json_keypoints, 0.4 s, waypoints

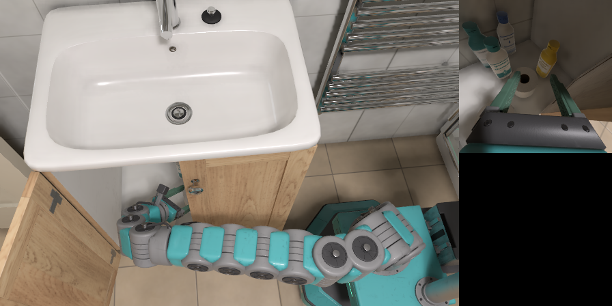R 585 -223 234, -59 -54 -60, -71 70 8, 64. Camera 517 259 1420, -5 -46 -89, -99 10 1
{"arm": {"points": [655.6, -158.9, 305.9, 614.5, -252.5, 230.5, 554.7, -194.3, 237.2]}}

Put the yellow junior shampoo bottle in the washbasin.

{"arm": {"points": [643.2, -185.4, 292.8, 599.3, -278.8, 218.6, 540.9, -219.1, 225.3]}}
